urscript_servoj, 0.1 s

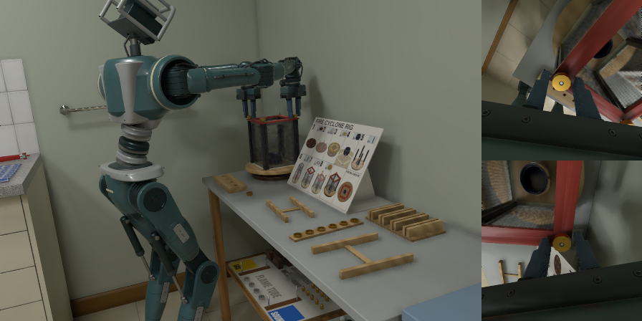R joints 89 20 -82 45 84 -95 -62, 629 -208 1026, 0 0 -100, 100 -5 0, 35. L joints 93 2 -90 59 -88 92 61, 542 -17 1026, 0 0 -100, 7 -100 0, 35. Torso joints 436. Base. Camera -680 -1391 1251, 62 75 -23, 75 -65 -8
servoj([1.5589, 0.3456, -1.4306, 0.7842, 1.4633, -1.6568, -1.0833]) # right
rq_move(173) # right
servoj([1.6162, 0.0413, -1.5674, 1.0284, -1.5365, 1.6019, 1.0604]) # left
rq_move(174) # left
set_torso([0.436])
set_base([0.000, 0.000, 0.0000])

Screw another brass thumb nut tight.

servoj([1.5534, 0.3462, -1.4159, 0.7851, 1.4519, -1.6620, -1.5808]) # right
rq_move(172) # right
servoj([1.6186, 0.0408, -1.5714, 1.0258, -1.5309, 1.6007, 1.5568]) # left
